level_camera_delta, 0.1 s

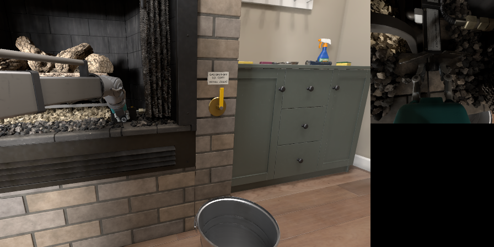R -273 166 819, -3 73 68, 94 -21 27, 26. Camera 742, 0 23 97, 100 0 0

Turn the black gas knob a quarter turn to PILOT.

R499501500499502478474
